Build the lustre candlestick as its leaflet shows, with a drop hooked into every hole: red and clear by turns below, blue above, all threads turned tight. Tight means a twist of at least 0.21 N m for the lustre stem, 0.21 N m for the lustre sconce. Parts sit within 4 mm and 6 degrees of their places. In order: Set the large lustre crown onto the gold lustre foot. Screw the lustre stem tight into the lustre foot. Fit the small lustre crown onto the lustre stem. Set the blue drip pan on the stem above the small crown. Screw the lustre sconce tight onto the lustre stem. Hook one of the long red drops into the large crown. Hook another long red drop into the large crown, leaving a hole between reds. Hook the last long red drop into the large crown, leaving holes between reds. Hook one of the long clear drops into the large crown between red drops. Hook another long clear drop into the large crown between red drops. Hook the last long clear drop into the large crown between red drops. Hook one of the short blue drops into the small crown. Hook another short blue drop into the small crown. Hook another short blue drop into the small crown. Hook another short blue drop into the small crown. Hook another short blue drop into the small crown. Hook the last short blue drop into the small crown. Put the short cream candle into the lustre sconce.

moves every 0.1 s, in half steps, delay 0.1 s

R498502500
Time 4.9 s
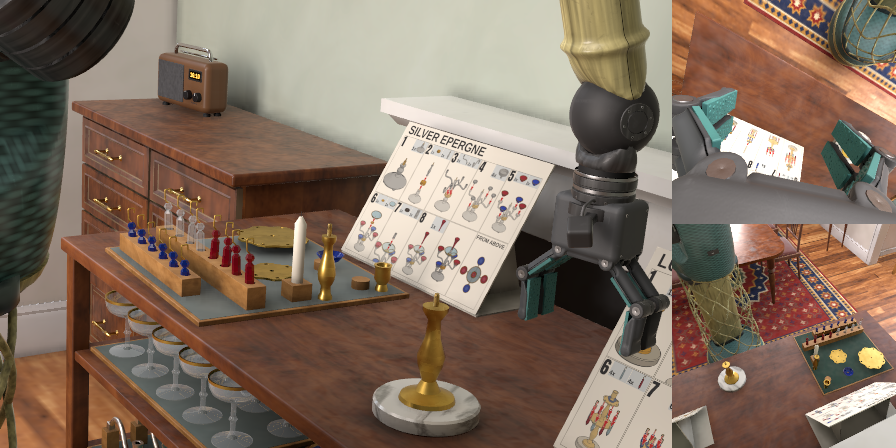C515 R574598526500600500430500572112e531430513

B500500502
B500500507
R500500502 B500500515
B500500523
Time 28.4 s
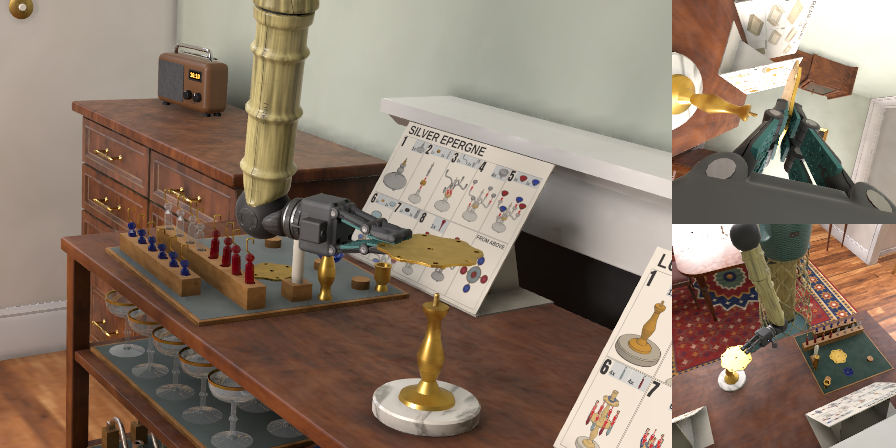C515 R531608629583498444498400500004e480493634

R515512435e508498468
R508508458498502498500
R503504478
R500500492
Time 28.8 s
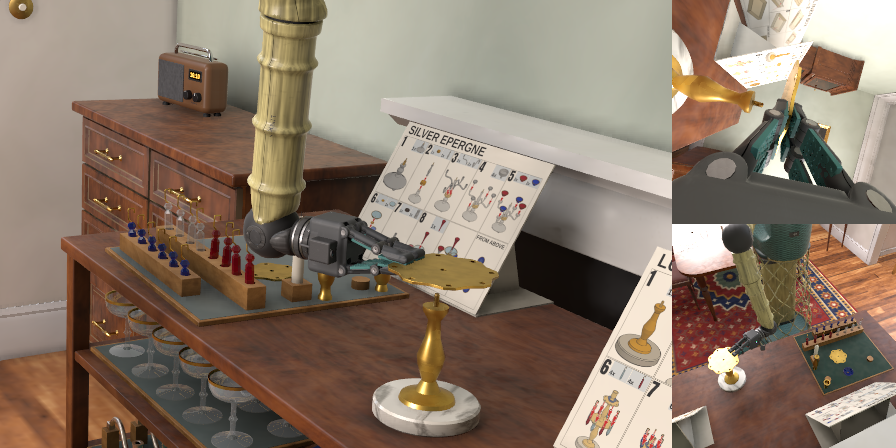C515 R534610618582498443498400501004e481495629

R500498498
hold
hold
hold
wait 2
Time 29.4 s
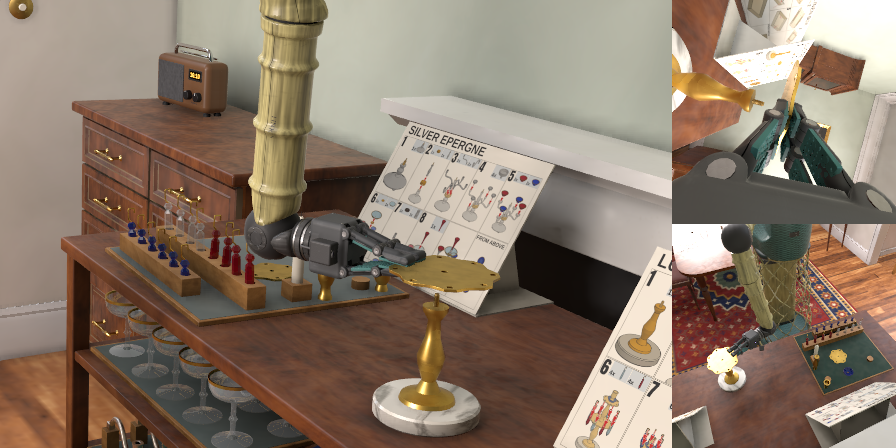C515 R534610618582498443498400501004e481495629

hold
hold
R496498502
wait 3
R494514502
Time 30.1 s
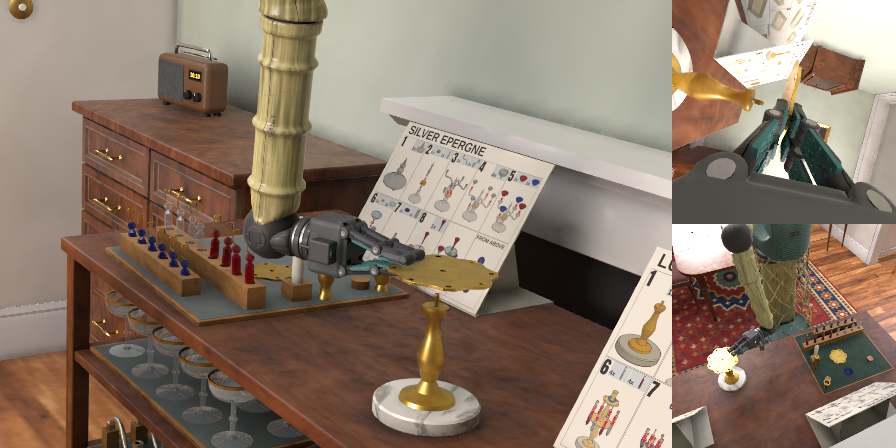C515 R534610618582498443498400501004e481494629

R490530502
R492532502
R496524502
R498512502
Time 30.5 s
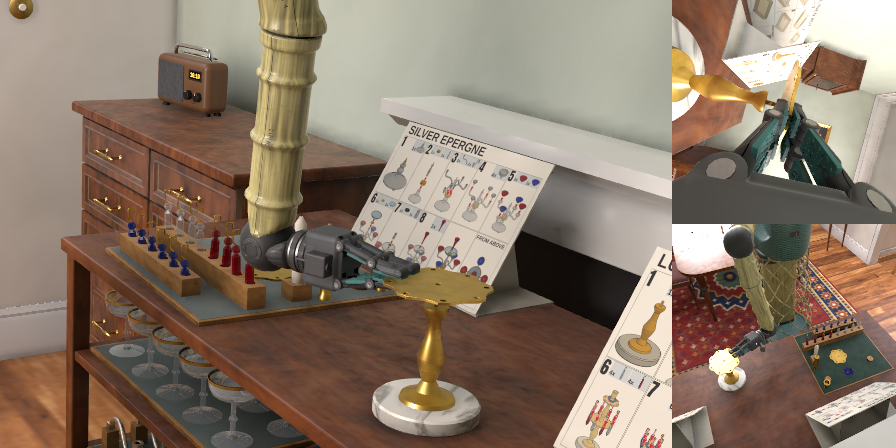C515 R533616618582498442498400501004e482500630

hold
hold
hold
R500502500
R500504500
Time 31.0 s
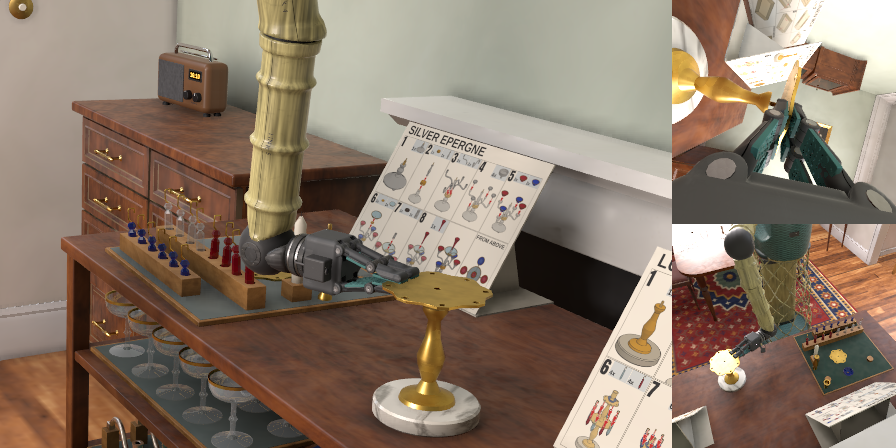C515 R532616618582498443498400501004e482501630

R498504500
R498504500
R498504500
R500506502
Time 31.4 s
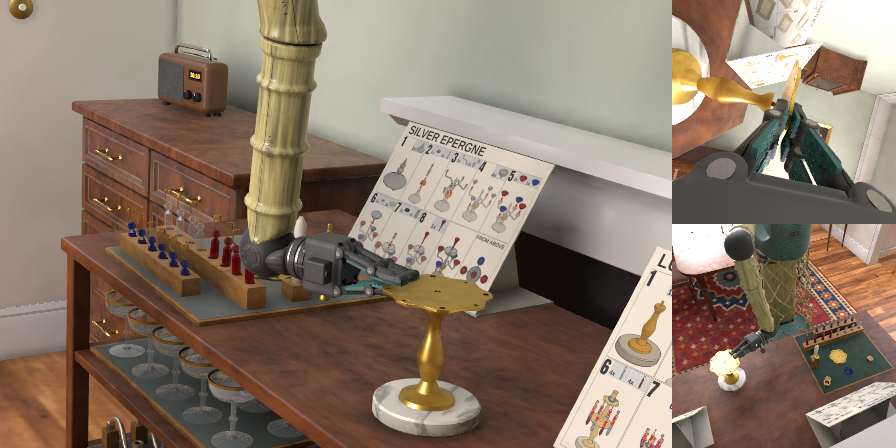C515 R533617618582498443498400501004e482502631

R500510502
R500498500500500500500
hold
hold
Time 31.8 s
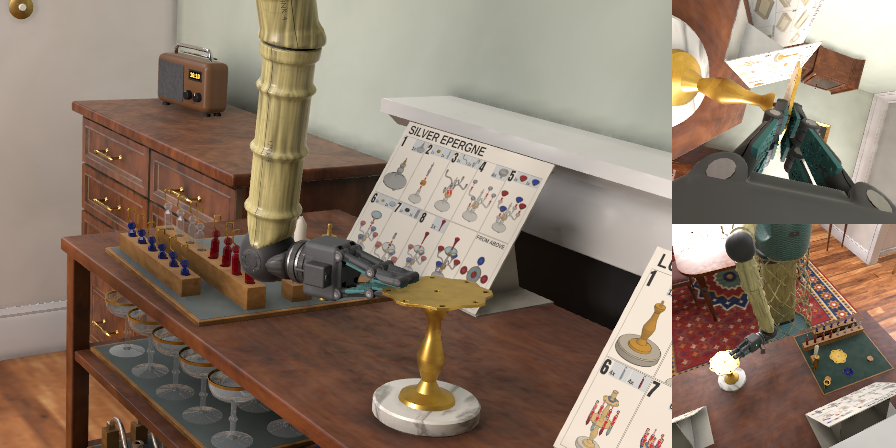C515 R533617618582497443497400501004e482502631

R498500500
hold
hold
R498500500500500500500
hold
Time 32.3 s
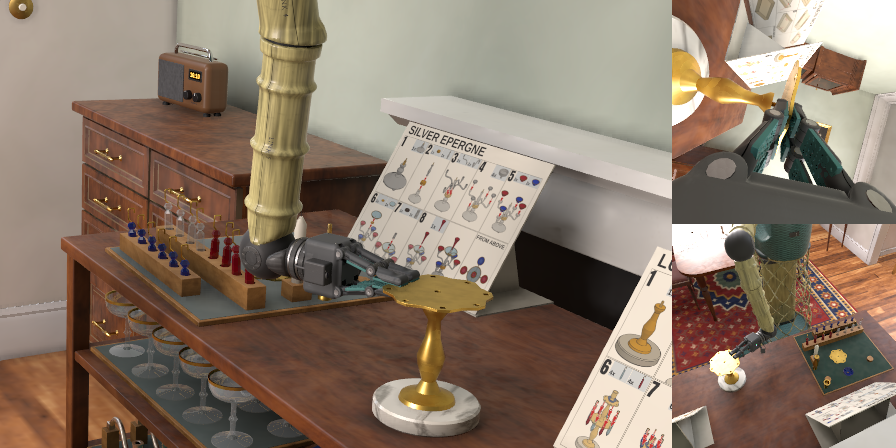C515 R533617618582497443498400501004e482502630

R498502500
hold
hold
hold
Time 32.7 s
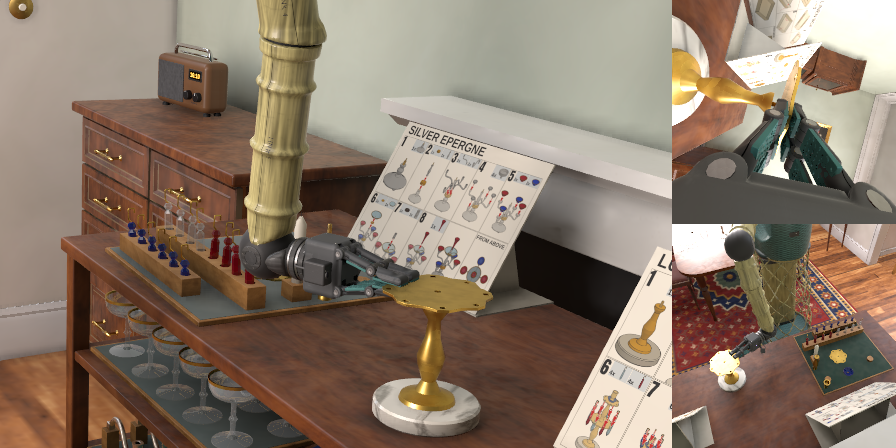C515 R533617618582497443497400501004e482502630

hold
R498502502
hold
R500502500
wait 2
R500502498
R498502496
R498502498
R498502500
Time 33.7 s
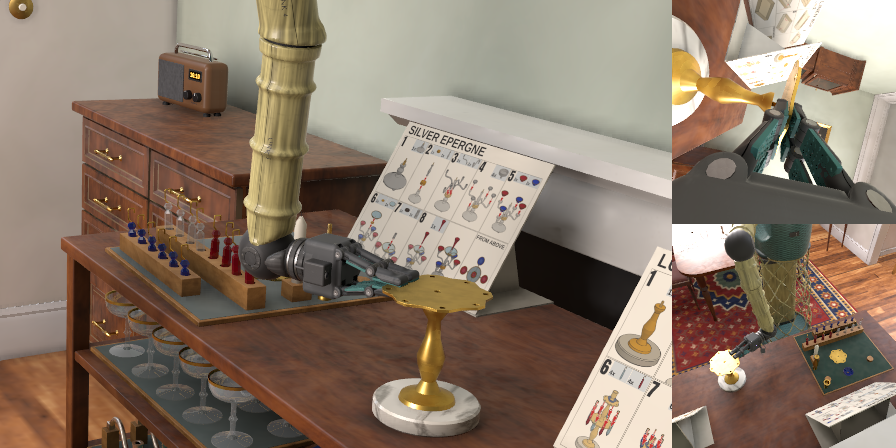C515 R532617618582497443497400501004e482502630

R498502502
R498502504
R500502506
hold
R500502504
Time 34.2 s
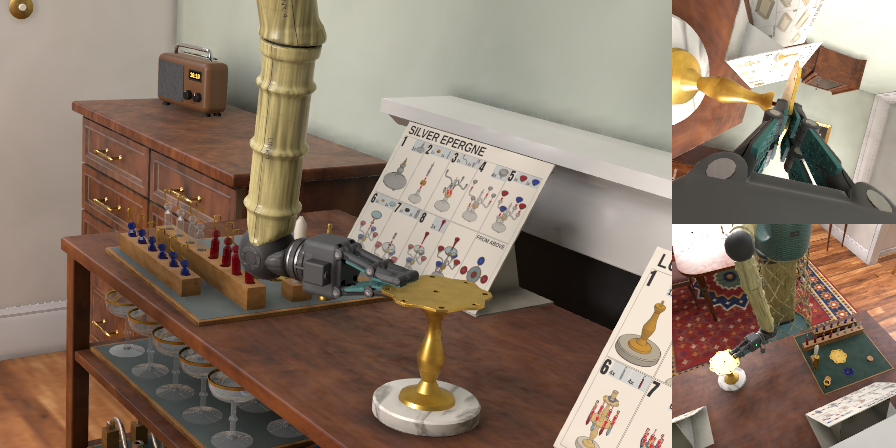C515 R532618618582497442497400501004e482503631

R502502504
R504502502
hold
R500498500
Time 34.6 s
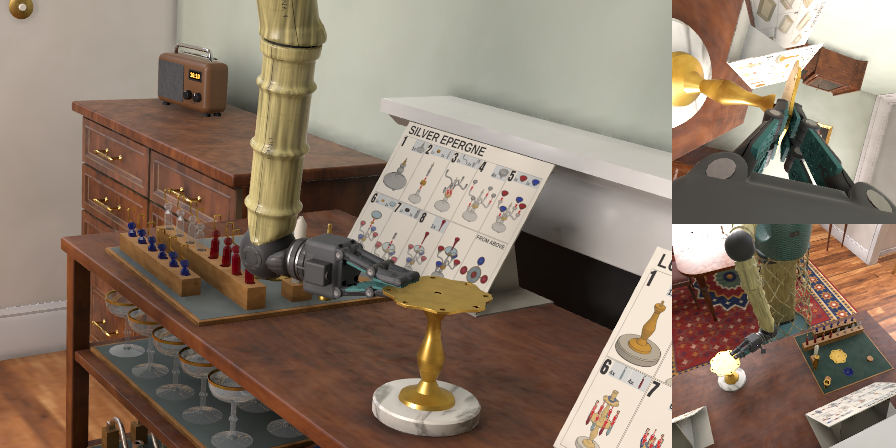C515 R533618619582498442499400501004e482502630

R500500500
R498502500498502498500
R498504500500502500500
hold
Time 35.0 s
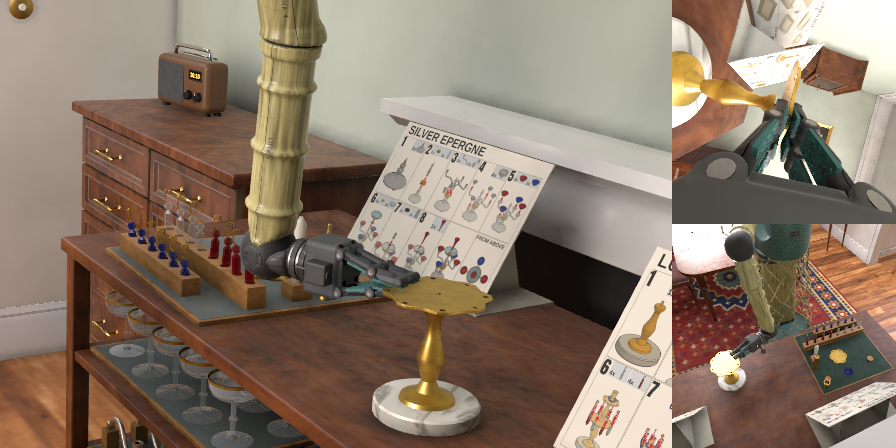C515 R533619619581499442499400501004e483503630

R500502500
hold
R498502500
R498502500500500500500
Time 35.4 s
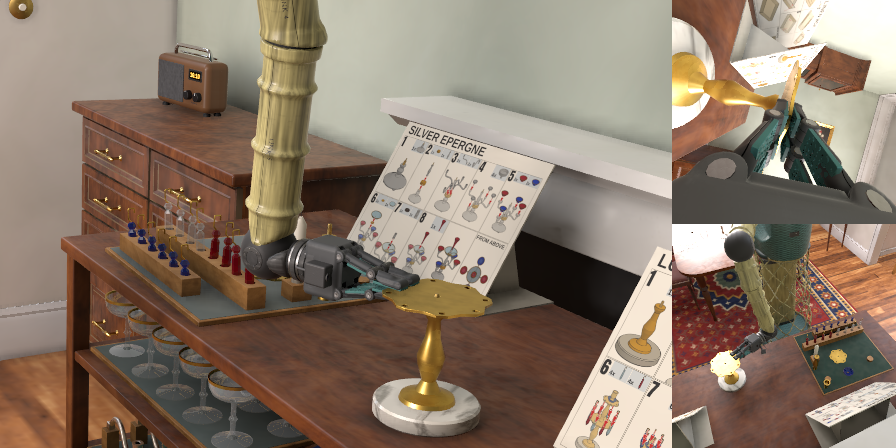C515 R533619619581499442499400500004e483503630

R500504500
R500502500500502500500
R498502500
R498502500
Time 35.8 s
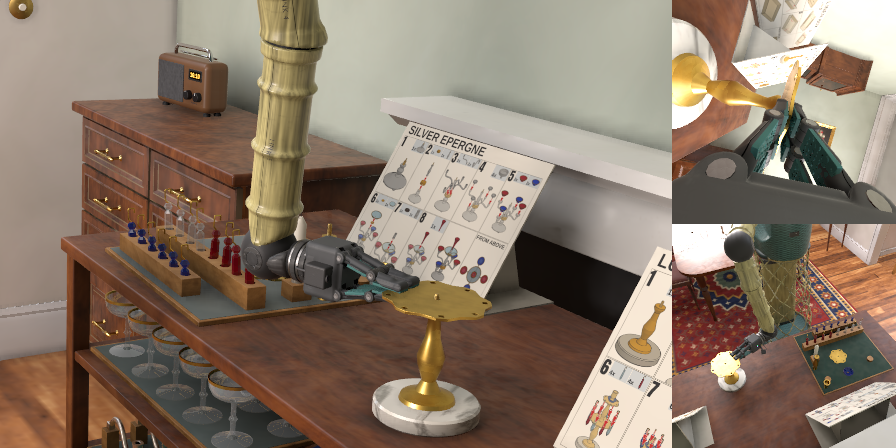C515 R533620619581501441501400499004e483503630

R498504500
R500504500500500500500
hold
R498502500
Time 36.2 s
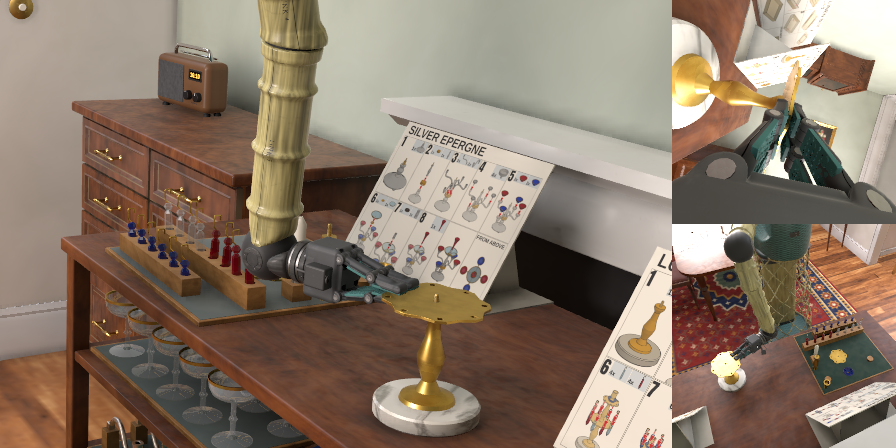C515 R533621619581502441501400499004e483503629

R498502500
R498502500500500500500
R500502500
R498504500
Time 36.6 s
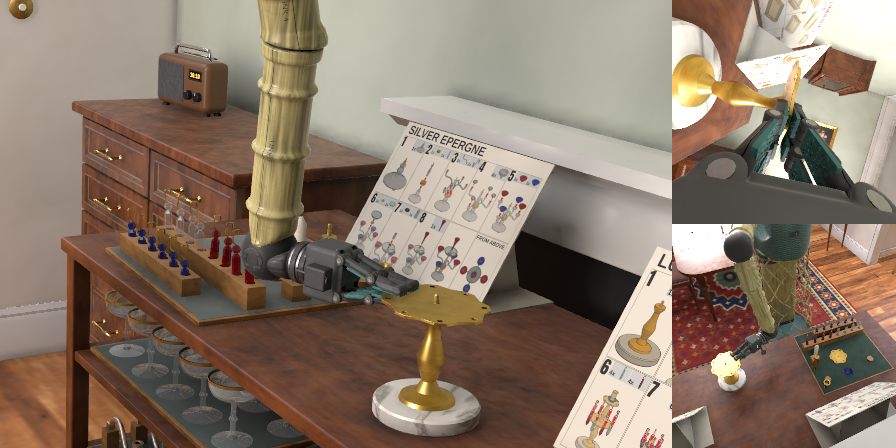C515 R533621619581502441502400498004e483503629

hold
R500506500
R500506500500500500500
R498504500498500498500
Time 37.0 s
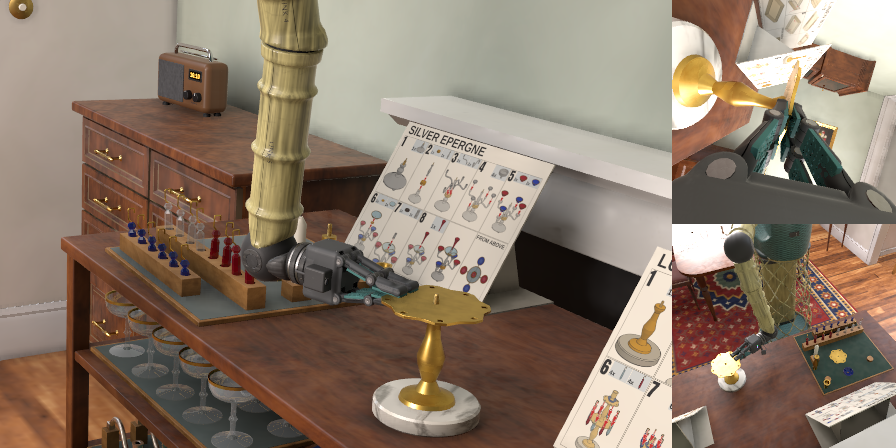C515 R533622619581502441501400499004e483504630

R498504500
hold
R498504500500500498500
hold
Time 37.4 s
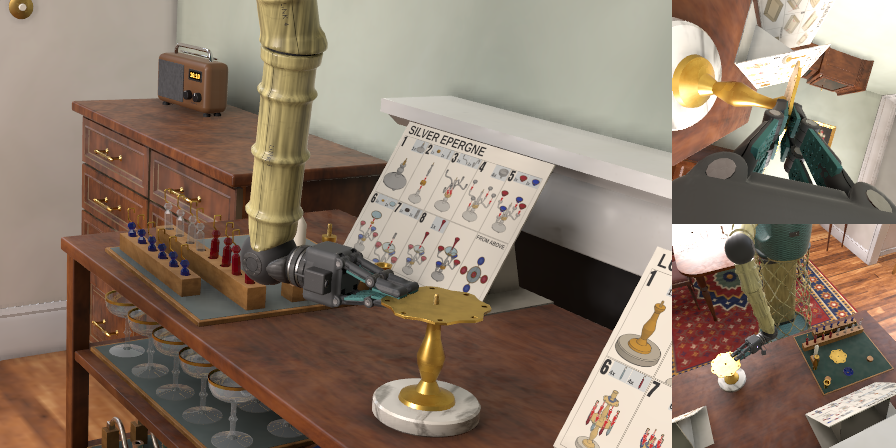C515 R533622619581500441500400500004e483506630

R500500500
hold
hold
hold
